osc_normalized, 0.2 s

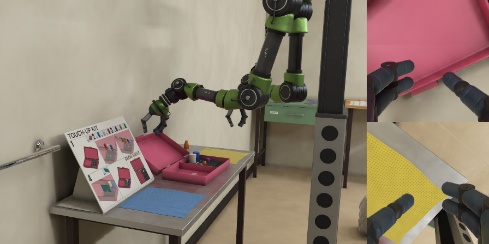R 376 -392 1001, 0 0 -100, -76 -65 0, 33, tips 0 -25 145, 12 25 147, -12 25 147. L 644 138 1036, 39 -15 -91, 65 75 15, 34, tips 0 26 145, 12 -25 147, -12 -25 147. Base. Camera -153 1942 1418, 33 -93 -17, -94 -34 2

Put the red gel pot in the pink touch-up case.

[0.000, 0.000, 0.000, 0.000, 0.000, 0.000, 0.48, 0.000, 0.000, 0.000, 0.000, 0.000, 0.000, 0.000, 0.000, 0.000, 0.206, -0.179, -0.060, 0.221, 0.113, -0.406, 0.46, 0.000, 0.000, 0.000, 0.000, 0.000, 0.000, 0.000, 0.000, 0.000, 0.000, 0.000, 0.000]
